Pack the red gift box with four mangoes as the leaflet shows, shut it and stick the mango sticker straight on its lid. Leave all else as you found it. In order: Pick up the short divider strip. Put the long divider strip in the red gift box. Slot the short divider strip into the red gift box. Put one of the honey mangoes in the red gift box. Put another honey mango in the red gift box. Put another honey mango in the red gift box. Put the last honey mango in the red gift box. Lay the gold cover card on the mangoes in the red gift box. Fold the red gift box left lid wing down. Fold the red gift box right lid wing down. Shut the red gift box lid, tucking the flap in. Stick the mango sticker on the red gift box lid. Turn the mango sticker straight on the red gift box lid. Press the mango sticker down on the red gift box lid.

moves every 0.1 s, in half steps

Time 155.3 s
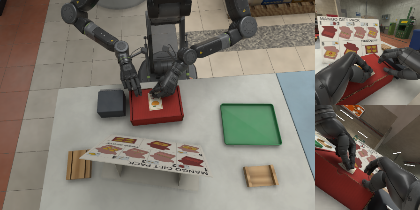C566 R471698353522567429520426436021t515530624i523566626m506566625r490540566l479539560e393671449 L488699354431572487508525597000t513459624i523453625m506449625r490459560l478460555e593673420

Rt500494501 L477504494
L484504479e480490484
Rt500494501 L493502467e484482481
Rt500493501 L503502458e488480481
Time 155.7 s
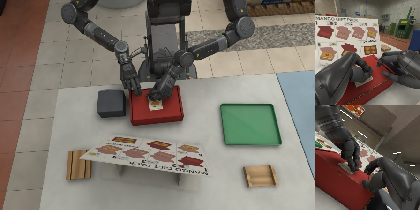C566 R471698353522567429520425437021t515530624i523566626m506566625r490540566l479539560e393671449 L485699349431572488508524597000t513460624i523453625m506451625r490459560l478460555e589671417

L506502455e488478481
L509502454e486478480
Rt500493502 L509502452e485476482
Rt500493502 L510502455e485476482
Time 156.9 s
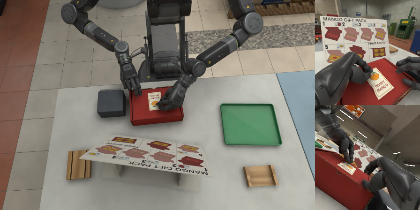C566 R472697353522566429520425437022t515529624i523566626m506566625r490540566l479539560e393671449 L496698339431572487508525597000t513460623i523453624m506449626r490459560l478460555e594663414

L502504546e517524523
Rt500491502 L499506549e515526523
L497506548e513524522
L497504548500500500500e513522522
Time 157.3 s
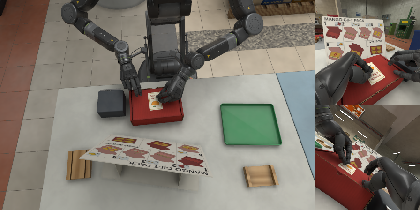C566 R471697353522566429520425437022t515528625i523566626m506566625r490540566l479539560e393671449 L496699349431572487508525597000t513460623i523453624m506449626r490459560l478460555e598668419

L499504542
L499504532
Rt500490501 L499504521
L500504511
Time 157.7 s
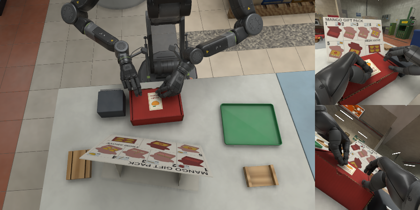C566 R472697353522566429520425437022t515528625i523566626m506566625r490540566l479539560e393671449 L495699354431572487508525596000t513460623i523453624m506448626r490459560l478460555e599671422

Li501500500m500505498
hold
hold
R502498501t500484501i500506500m500506500 L500496504t502499500i501497501m499502499r500500501
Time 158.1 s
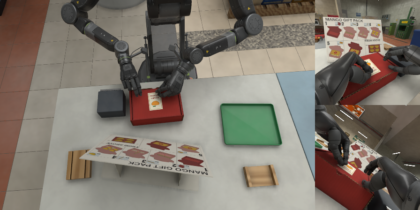C566 R472697353522566429520425437023t515528624i523566626m506566625r490540566l479539560e393671449 L495699354431572487508525596000t513460623i524454624m507449626r490459560l478460555e600672422

R502490501t500480500i500509500m500509500 L500488504t501509501i502488503m500492500r500500502l501501502
R499478502t500479500 L503474503t501519501i501478502m501479501r500499503l501502503
R492470504t500482499 L510462502499500497500t501521501i501478501m500482500r500499503l501501503
R478464502498504499500 L524456505494500493500i500482499m499485499r500500502l500501502
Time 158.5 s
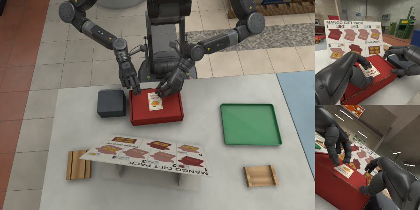C566 R470693353522567429520425437052t515507624i523574626m506574625r490540566l479539560e392669448 L496693355432572487508525596031t515478624i525433626m507431626r490458564l479461558e601669421

R461460502496506499500t500502500 L542458507489502489500t500506500i499489499m499493499r500500502l500500502
R437466502496510500500t500511501e466458522 L562464510483502483500r500501501
R420474502494512500500t500512501e463452531 L579472510481502478500r500501501e563460519
R408480502492514499500t500509500e465452538 L591480513477502475500t500499500r500501501e571460528
